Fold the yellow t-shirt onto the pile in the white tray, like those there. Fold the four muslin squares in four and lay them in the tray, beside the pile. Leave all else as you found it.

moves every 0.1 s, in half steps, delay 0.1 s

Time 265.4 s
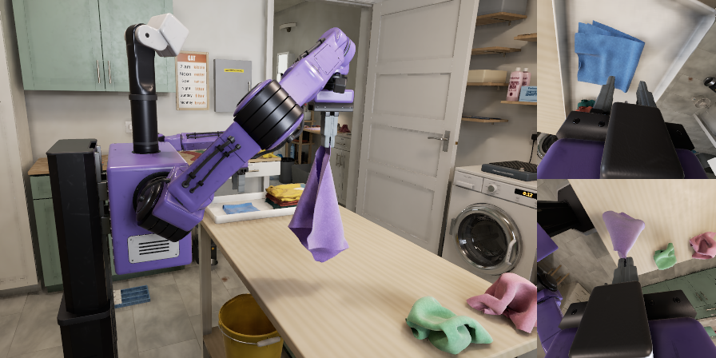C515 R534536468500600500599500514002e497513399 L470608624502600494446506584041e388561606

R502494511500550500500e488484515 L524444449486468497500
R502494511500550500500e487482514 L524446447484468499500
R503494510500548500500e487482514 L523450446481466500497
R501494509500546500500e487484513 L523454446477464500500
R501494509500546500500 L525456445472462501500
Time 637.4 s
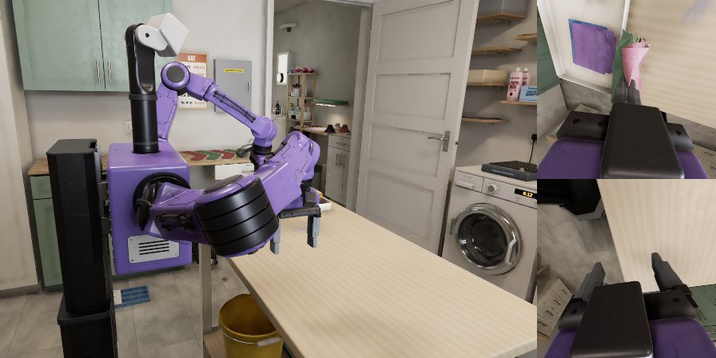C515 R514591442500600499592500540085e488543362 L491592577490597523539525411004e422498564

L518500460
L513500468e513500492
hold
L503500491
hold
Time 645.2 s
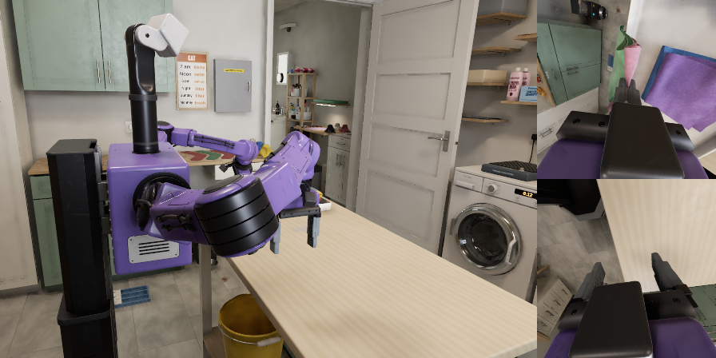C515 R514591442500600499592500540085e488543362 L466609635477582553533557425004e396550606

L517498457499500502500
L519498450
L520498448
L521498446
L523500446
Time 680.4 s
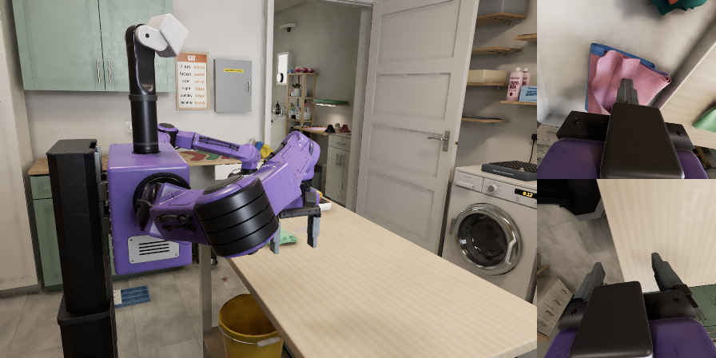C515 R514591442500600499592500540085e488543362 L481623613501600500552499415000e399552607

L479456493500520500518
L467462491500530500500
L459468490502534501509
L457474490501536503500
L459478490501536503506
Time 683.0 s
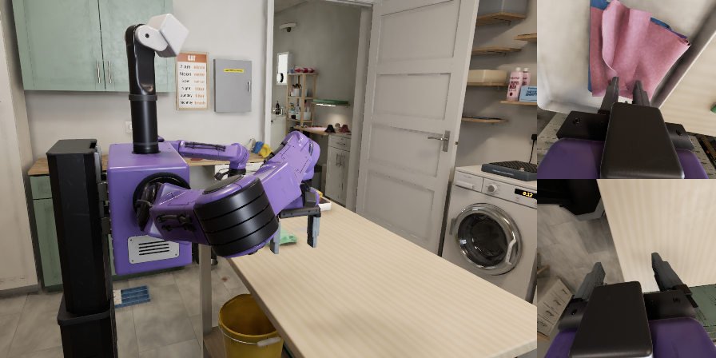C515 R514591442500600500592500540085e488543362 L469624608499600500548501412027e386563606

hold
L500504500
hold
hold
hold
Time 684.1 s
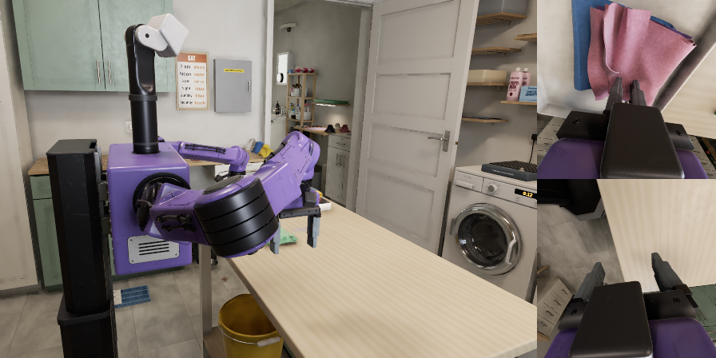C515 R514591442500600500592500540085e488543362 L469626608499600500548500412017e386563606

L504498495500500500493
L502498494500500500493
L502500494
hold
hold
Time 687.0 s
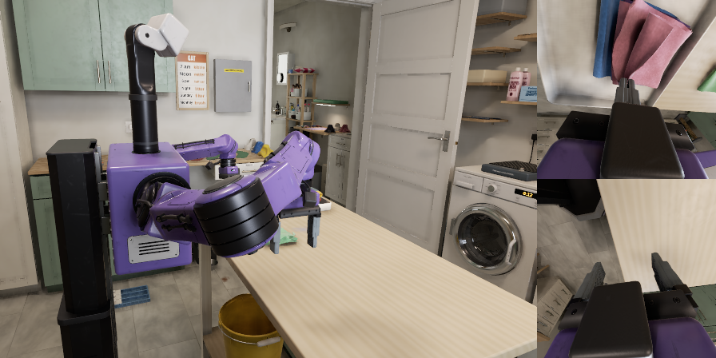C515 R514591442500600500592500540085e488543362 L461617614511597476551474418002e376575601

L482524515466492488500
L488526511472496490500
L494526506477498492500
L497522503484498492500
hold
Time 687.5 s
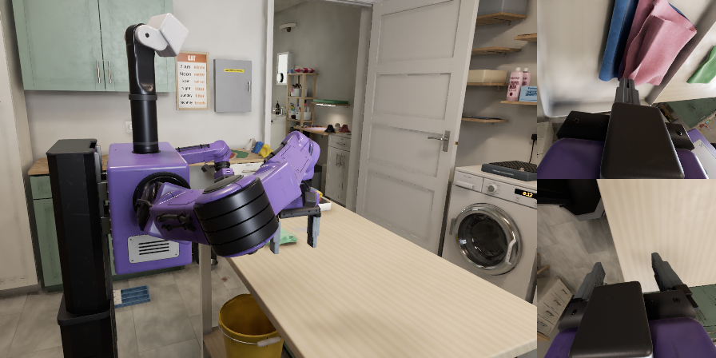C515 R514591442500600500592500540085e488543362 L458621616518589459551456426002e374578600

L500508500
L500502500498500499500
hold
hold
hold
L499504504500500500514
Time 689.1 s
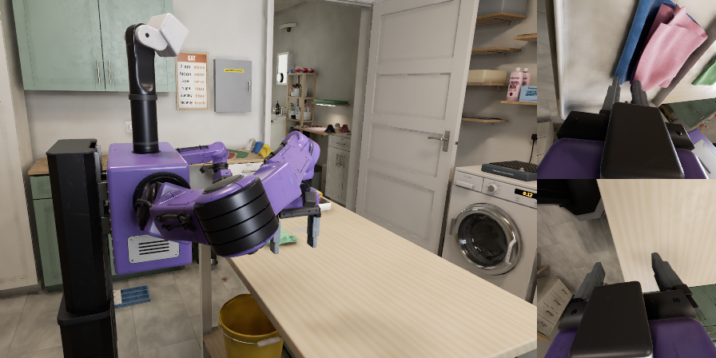C515 R514591442500600500592500540085e488543362 L455623622517591461552458425024e374578600

L512462515526506509500
L526450511530508510500
L540444505532510511504
L556440498530510510500
L567438489528510510500
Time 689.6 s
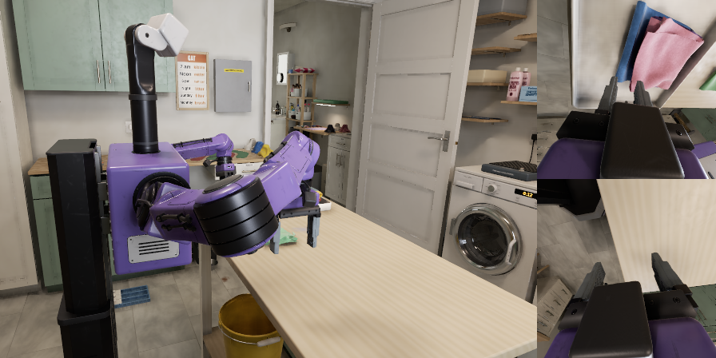C515 R514591442500600499592500540085e488543362 L460614624509597479550477416032e379570603

L575442479526510509500
L576448471525512508500
L569458465519512506500
L560468461515512505500
L546478463509510503500
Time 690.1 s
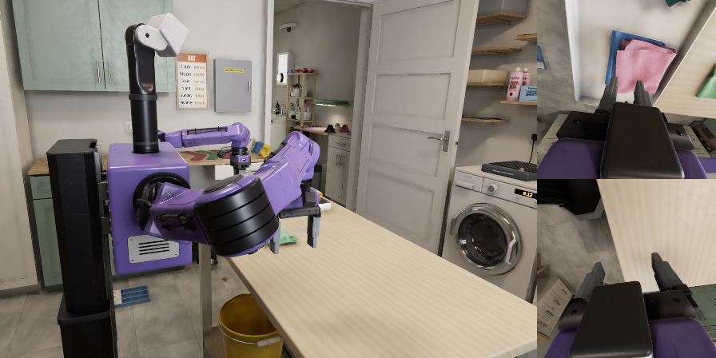C515 R514591442500600499592500540085e488543362 L474604620502600495544495410032e392555607

L533488467508508503500
L520494477
hold
hold
hold
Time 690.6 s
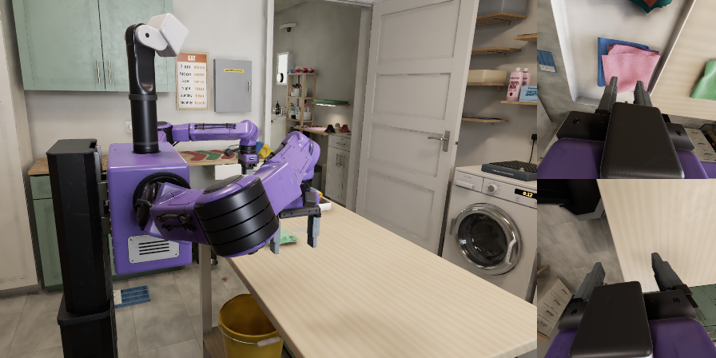C515 R514591442500600499592500540085e488543362 L479602615500600500540500408032e396550607

hold
R499504516500506500497
R498506537500514500490e524472527
R498512567500524500500e539448552
R499514590500532500494
R498518605502536501500
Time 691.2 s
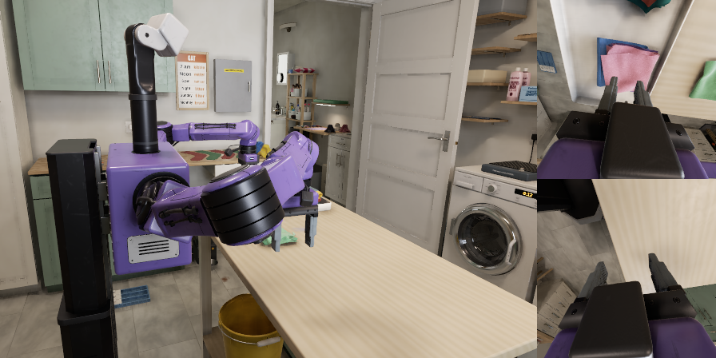C515 R514592446500600499594501534075e491539366 L479601614500600500540500408032e396550607

R497518609503538499493
R497520609503540499500
R495520606503540499494e539446608
R495520606503540499500e534456609
R496520604503540499494e530464610
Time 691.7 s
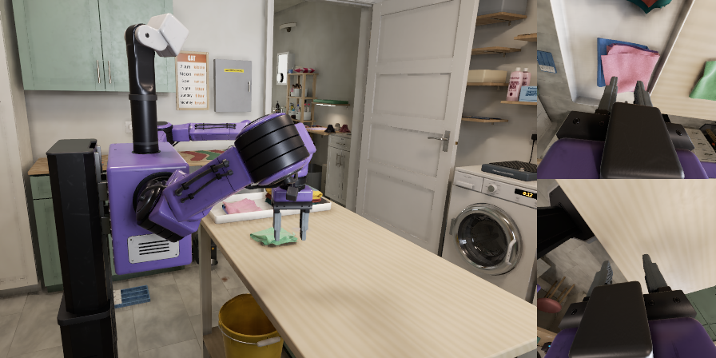C515 R514596467500600499600500509056e500524386 L479602615500600500540500408032e396550607

R497520602503542499500e522470609
R497520601502542501497
R496522598502540501500
R499522597502540501497
R498522599503540499500
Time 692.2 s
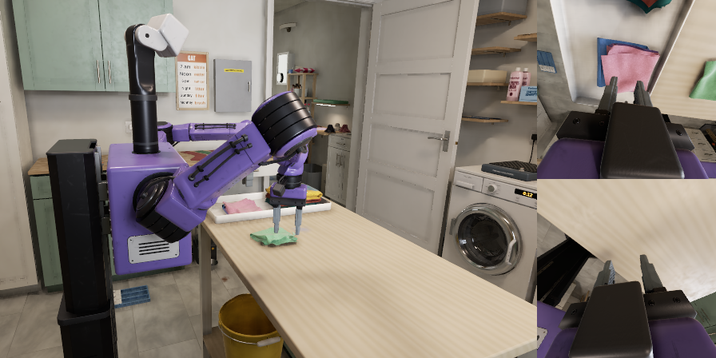C515 R513601489499600499598500478044e505517413 L479602615500600500540500408032e396550607

R498522599503540499496e503498602
R498522599503540499500
R499522597503540499497
R500522593502542501500
R499522589502542501497
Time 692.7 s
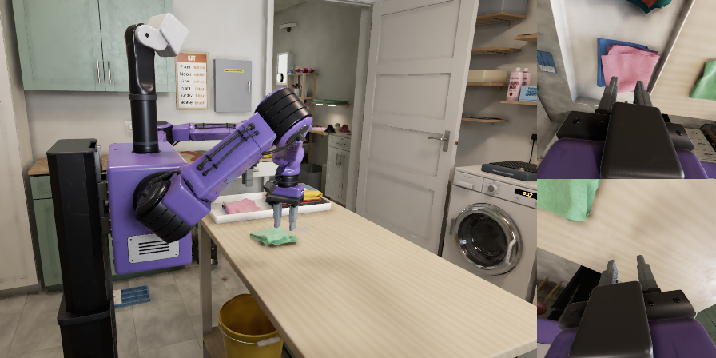C515 R513605506500600499589500455037e505517430 L479602615500600500540500408032e396550607

R498522580502542501500
R498522573501540498500e485518573
R496524566501540498500
R495526564501536498497
R493530563502532501500
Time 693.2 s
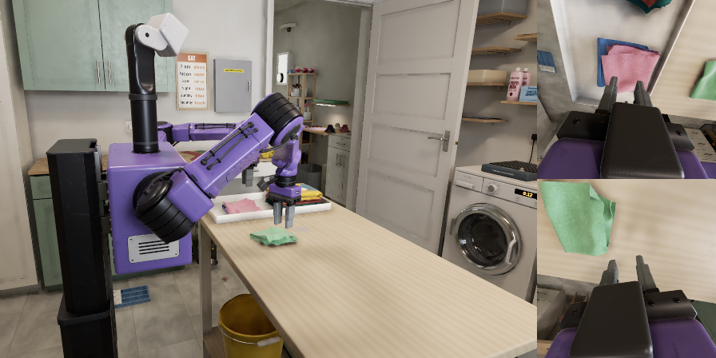C515 R512610524500600499571500430031e502521449 L479602615500600500540500408032e396550607

R493534563502528501500
R493532551502522501500
R495528534501518498500
R498516518
hold
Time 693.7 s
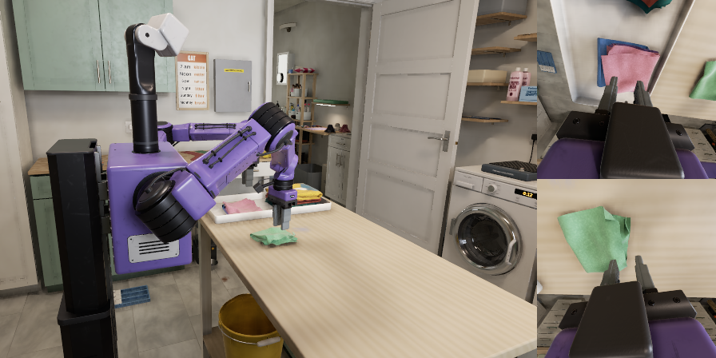C515 R511615534499600500559500419031e499525458 L479602615500600499540500408032e396550607

hold
hold
R503508503502500501500
R504516508502500501497
R506526513503500503500
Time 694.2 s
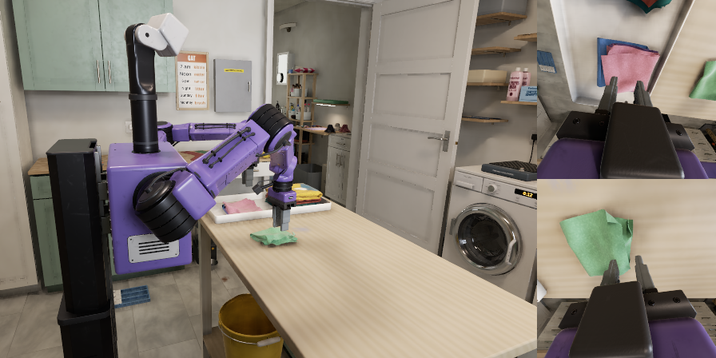C515 R511617535500600500557501418030e499526460 L479602615500600499540500408032e396550607

R509536518505500504496
R510542520507500504500
R511546518507500504500
R508544513e514536509
R506540508504500501500e511530506
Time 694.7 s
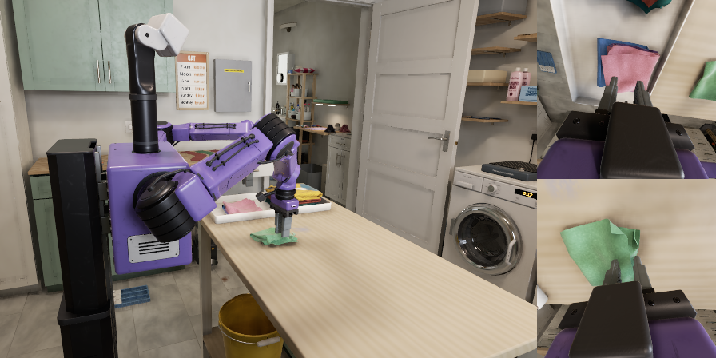C515 R513624538497600504557505418026e501531462 L479602615500600499540500408032e396550607

R502532505e507522504
R501524503
hold
R500508500
hold
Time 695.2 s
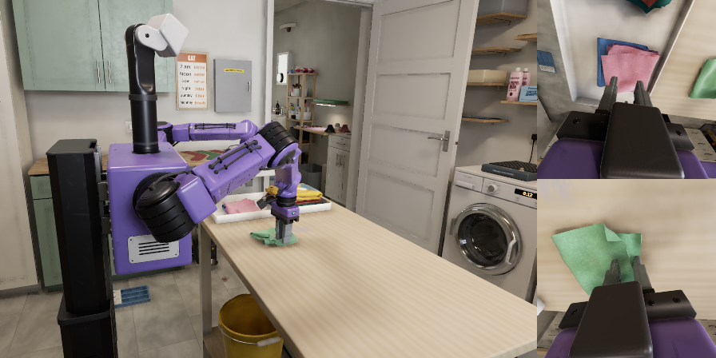C515 R513630539497600505557506418026e502536463 L479602615500600499540499408032e396550607

hold
hold
R501502496500500500496
R504502495500500500492
hold
R504500495500500500496
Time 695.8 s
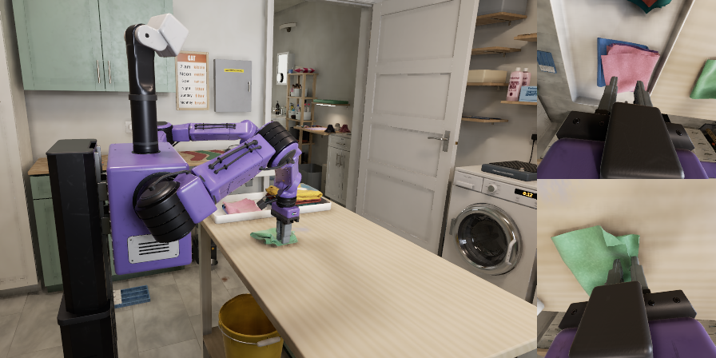C515 R514630539497600505557506418018e502536463 L479602615500600499540499408032e396550607

R504500495
R504500493500500500493
R505502491500500500493
R506502489500500500495
hold
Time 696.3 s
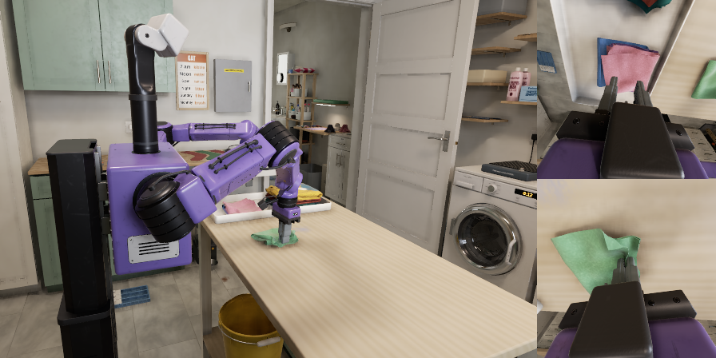C515 R514630538497600505556506418002e503536462 L479602615500600499540499408032e396550607

R504500495
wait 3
R500500500
hold
hold
R500494500505500504500
R500486500510500508500
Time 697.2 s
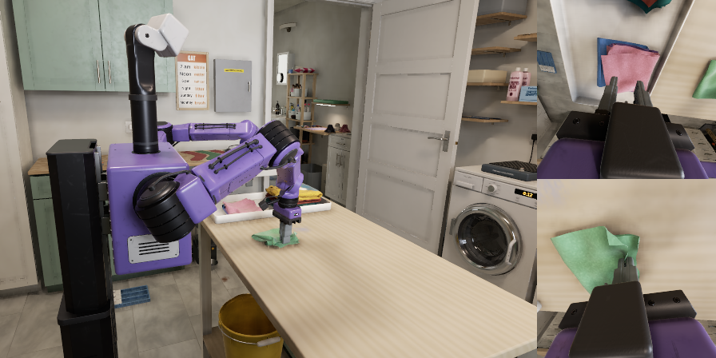C515 R515630537497600505556506418002e503535461 L479602615500600499540499408032e396550607

R501474498519500513500
R501466498526500517500
R501466498533502522500
R501472498535502522500
R501478498534504524500
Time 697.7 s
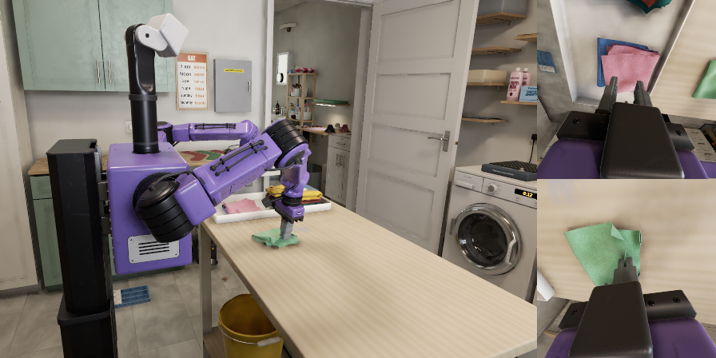C515 R515625537487597520555524420002e509534450 L479602615500600499540499408032e396550607

R503480499535504522500
R501480498535504522500e543538424
R501480498535504522500e539542424
R501482498533504522500e533546433
R503484499529504520500e526542443
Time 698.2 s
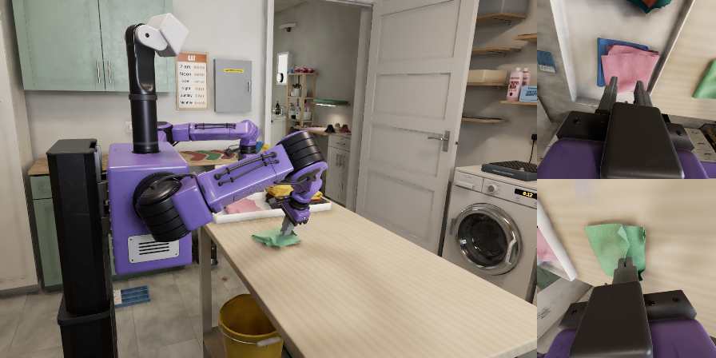C515 R515621537475588540548548426002e516539439 L479602615500600499540499408032e396550607

R501486498522504516500e519536456
R500488500517502512500
hold
R500496500
hold
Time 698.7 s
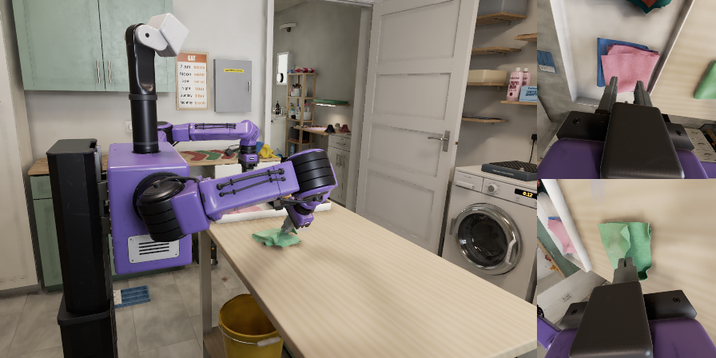C515 R515618537466577554541563434002e520546430 L479602615500600499540499408032e396550607

hold
R500502494502502501500
R500504487502504501500
R501508477502506501500
R502512469502506501500
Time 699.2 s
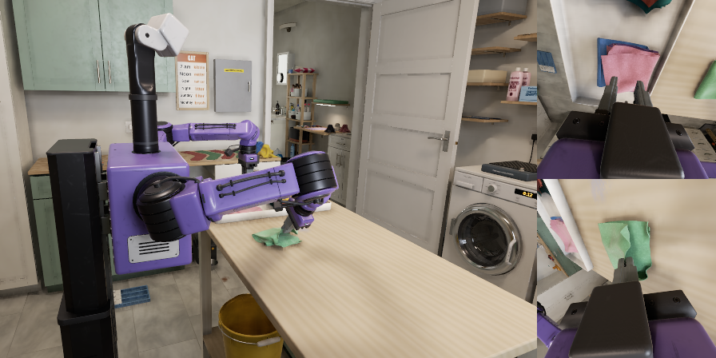C515 R515618536467577555539564434002e520546429 L479602615500600499540499408032e396550607

R503516465500506500500
R503518465500506500500
R505520468500506500500
R503520473500506500500
R503518480
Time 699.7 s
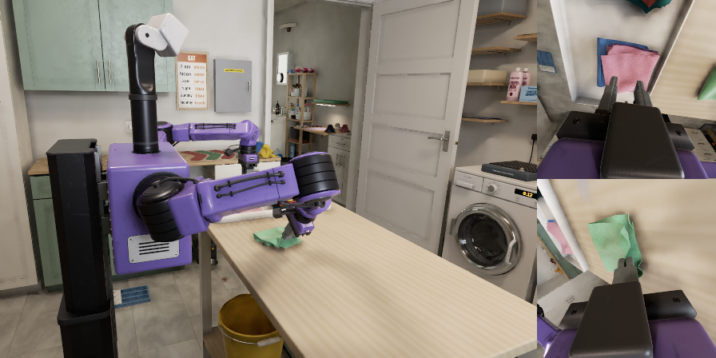C515 R516622529470576557536565433002e520545422 L479602615500600499540499408032e396550607

R503514486
R503508492500502500500
R501504496
hold
hold
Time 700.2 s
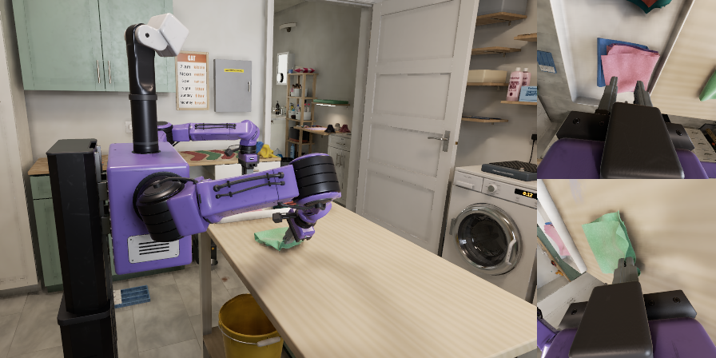C515 R516624527470577557535564432002e520546421 L479602615500600499540500408032e396550607

hold
R501508498
R502514494500500500515
R503518492500500500513
R506518489500500500513
R507512486
R508506482
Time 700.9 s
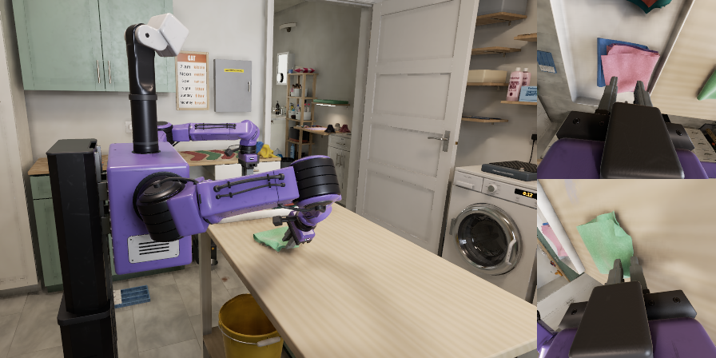C515 R517627526470577557535564432017e521547420 L479602615500600499540500408032e396550607

R509502480
R510500478
R510498478
R513496475502500501512
R519490464507500504500
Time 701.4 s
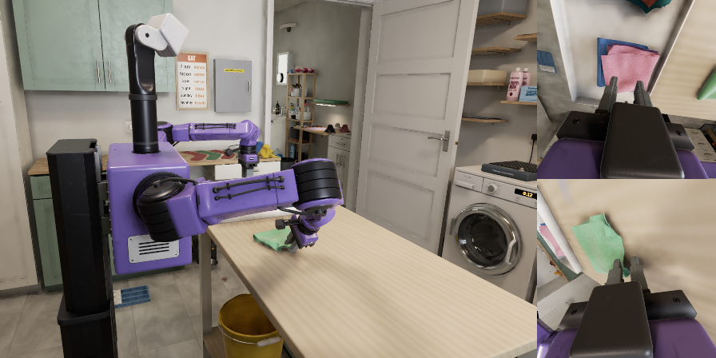C515 R519627522471577557535564432017e521547417 L479602615500600499540499408032e396550607

R525486452513500506500
R522486459
R514492473507500504500
hold
hold
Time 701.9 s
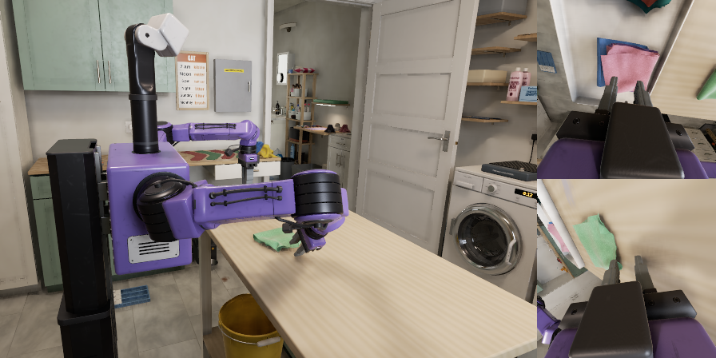C515 R522625515468572562533569436029e520550407 L479601614500600500540500408032e396550607

hold
hold
R500498494500500500503 L506498483
R499496489500500500506 L514500465
R500492481498500499500e496500482 L526502437500498500500
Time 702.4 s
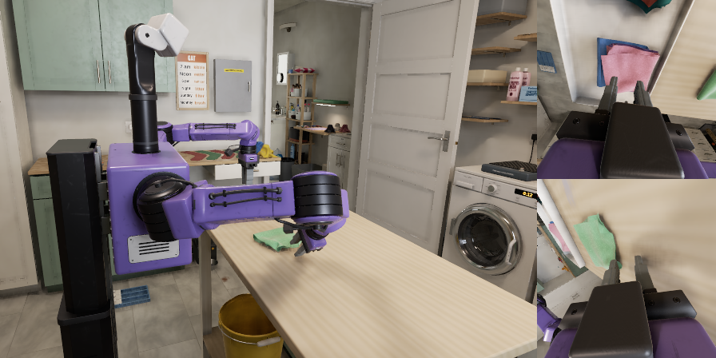C515 R522625514468572562533569436036e520551406 L480602613500600499540500408032e397550606

R503488473498500499504 L533506416500496500500
R503484467496500499500 L538508401
R502482463496498499504 L540510395500496500500
R501480460 L541514393500496500500
R500476458496500499506 L541516393500494500500
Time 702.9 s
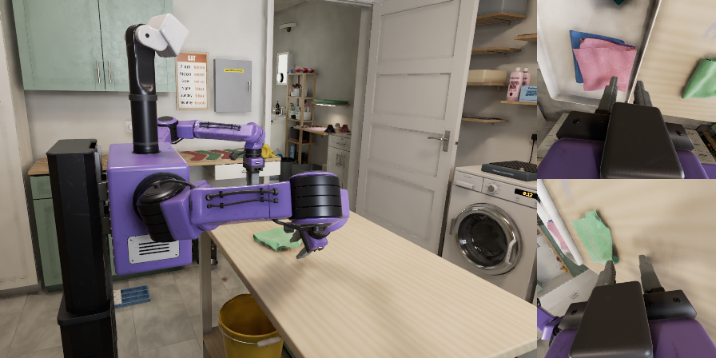C515 R523622509469573560534568435043e518549400 L487603596500600500542500409032e405543605

R498474455496500499500 L541518393
R499472453497500497505 L541520393501494498500
R500470451497500497500 L540524395e571470478
R499468449494500498507 L540526395499494497500e574476477
R497466446494500498500 L538530395498494499500e577480473
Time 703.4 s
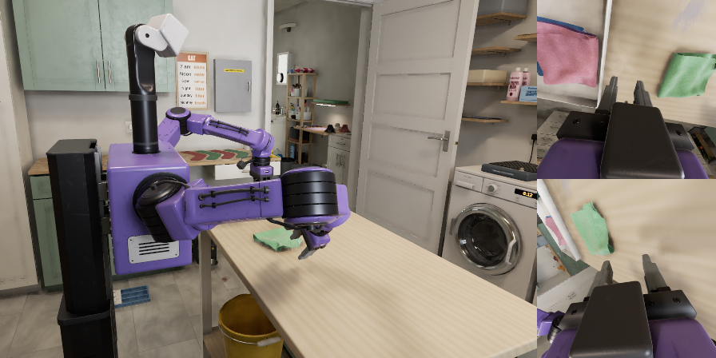C515 R523617499470575559535566434062e514545392 L495607575500600501546501411032e419535601

R498462444494498498510 L538534397498494499500
R496456437492498497500 L536540402498494499500
R495452428491498497508 L534546412499494497500
R491450427491500497500 L528546431
R490452431491500497505e457498441 L518542453e546510482
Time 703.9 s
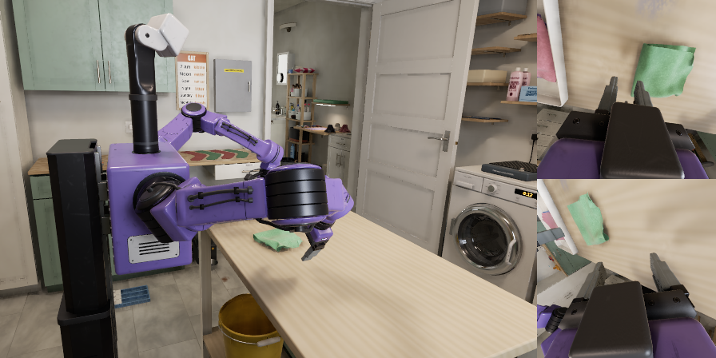C515 R522609488471578556536563431080e508542383 L501614558499600501549501413032e432532595

R490460444491500495500 L512536472e530514491
R492470457 L507528486e518514498
R494482475494498498500 L504518493
hold
hold
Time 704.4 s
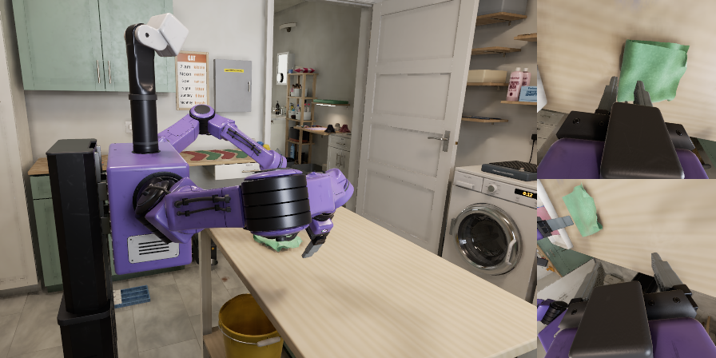C515 R521602478473581552538558428085e501542374 L504621551500600500550500413032e438534593

R500498500498500499500
hold
hold
hold
L499516502
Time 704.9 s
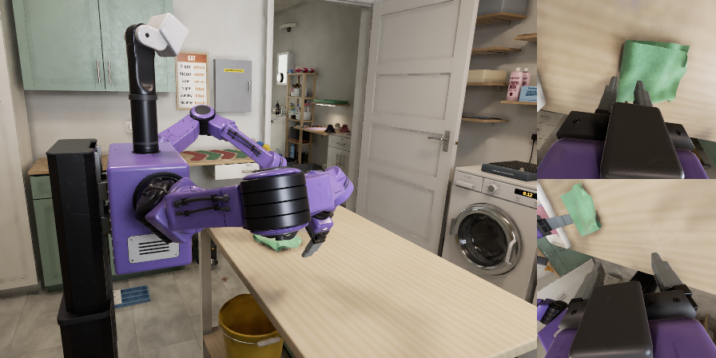C515 R520601477473582551538557427085e501542374 L504621551500600500550500413032e439534593

L499532504
L498546506499500502500
L496548505
L497536503
hold
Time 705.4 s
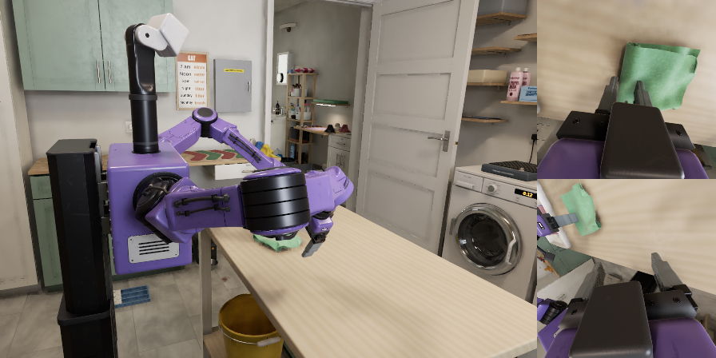C515 R521601477473582551538557427085e501542374 L504628552499600500550500413032e440536593

L500508500
L500502500
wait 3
L500500500
L500504500
L500506500
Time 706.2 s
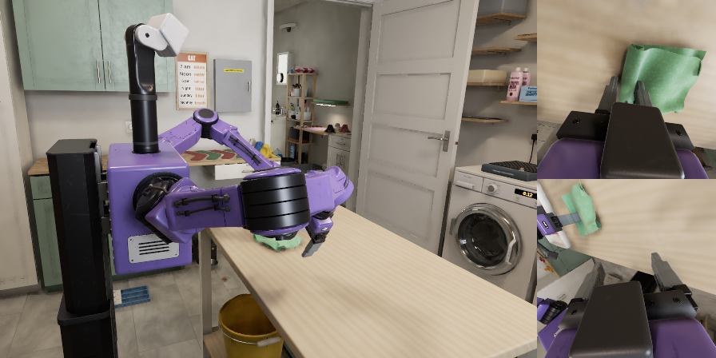C515 R520601477473582551538557427085e501542374 L504630552500600500550500413032e441537593

L500508500
L500506500
L500506500
L500506500
L501506496500500500497
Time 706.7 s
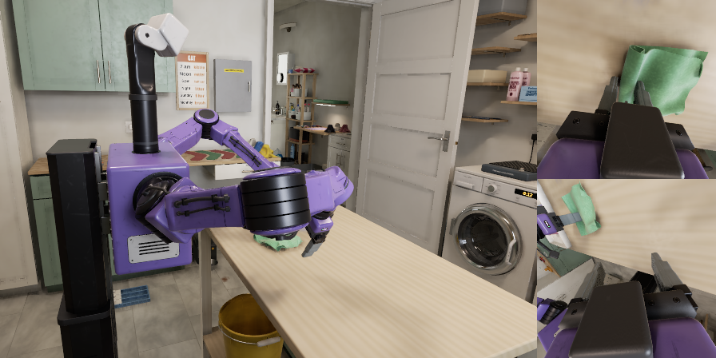C515 R520601477473582551538557427085e501542374 L504631552500600500550500413032e441537593

R500500500
L502506494500500500495
L504504493
R500500500 L504506493500500500495
L504506493
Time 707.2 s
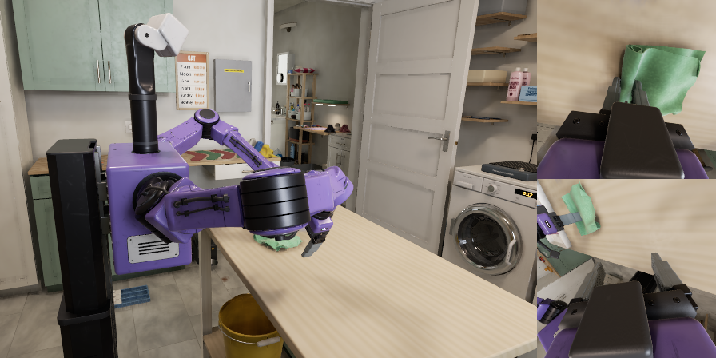C515 R520601477473582551538557427085e501542374 L504631551500600500550500413019e442537592

L503504492500500500496
L503506491
L506506489499500502493
L506506489499500502493
hold
